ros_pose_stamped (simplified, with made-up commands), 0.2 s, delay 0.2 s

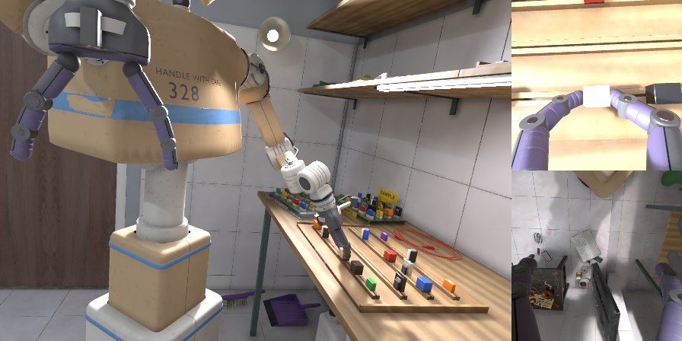R 241 -343 1139, 0 0 -100, 77 64 0, 126, tips 0 -74 146, 0 74 147. L 387 307 843, 40 32 -86, 62 -78 0, 21, tips 0 19 145, 0 -19 146. Base. Camera 546 -554 1204, -47 86 -19, 86 49 11
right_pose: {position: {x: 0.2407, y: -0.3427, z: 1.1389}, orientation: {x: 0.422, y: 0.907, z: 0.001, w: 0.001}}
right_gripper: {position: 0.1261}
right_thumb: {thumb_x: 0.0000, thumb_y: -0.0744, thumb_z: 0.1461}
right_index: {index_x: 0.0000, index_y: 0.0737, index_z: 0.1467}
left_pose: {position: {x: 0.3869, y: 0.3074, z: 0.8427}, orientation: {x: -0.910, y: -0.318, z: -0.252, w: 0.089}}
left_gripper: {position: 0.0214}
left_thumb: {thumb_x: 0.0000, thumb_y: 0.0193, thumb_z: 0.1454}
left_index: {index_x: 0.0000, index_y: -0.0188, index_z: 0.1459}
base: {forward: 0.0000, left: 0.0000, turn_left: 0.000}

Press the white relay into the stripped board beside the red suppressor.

right_pose: {position: {x: 0.2407, y: -0.3428, z: 1.1389}, orientation: {x: 0.422, y: 0.907, z: 0.001, w: 0.001}}
right_index: {index_x: 0.0000, index_y: 0.0736, index_z: 0.1468}
left_pose: {position: {x: 0.3871, y: 0.3077, z: 0.8730}, orientation: {x: -0.910, y: -0.318, z: -0.252, w: 0.089}}
left_gripper: {position: 0.0064}
left_thumb: {thumb_x: 0.0000, thumb_y: -0.0101, thumb_z: 0.1302}
left_index: {index_x: 0.0000, index_y: 0.0231, index_z: 0.1208}
base: {forward: -0.0001, left: -0.0001, turn_left: 0.000}
